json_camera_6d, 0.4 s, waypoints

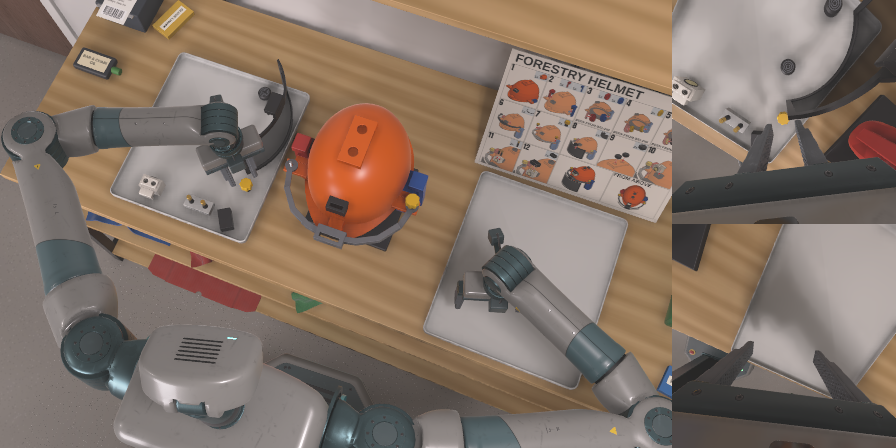R 312 163 1573, 6 32 95, 100 5 -8, 111. L -208 -108 1701, 5 31 95, 92 -39 8, 41. Base. Camera 1657, -6 -32 -95
{"right": {"position": [0.312, 0.163, 1.573], "rotation": [0.070, -0.947, 0.314, 0.996, 0.049, -0.075], "gripper": 0.111}, "left": {"position": [-0.208, -0.108, 1.701], "rotation": [-0.398, -0.864, 0.309, 0.916, -0.394, 0.077], "gripper": 0.041}, "base": [0.000, 0.000, 0.000]}

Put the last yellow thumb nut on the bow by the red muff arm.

{"right": {"position": [0.312, 0.163, 1.573], "rotation": [0.070, -0.947, 0.315, 0.996, 0.049, -0.075], "gripper": 0.111}, "left": {"position": [-0.206, -0.091, 1.759], "rotation": [-0.398, -0.864, 0.309, 0.916, -0.395, 0.077], "gripper": 0.041}, "base": [0.000, 0.000, 0.000]}
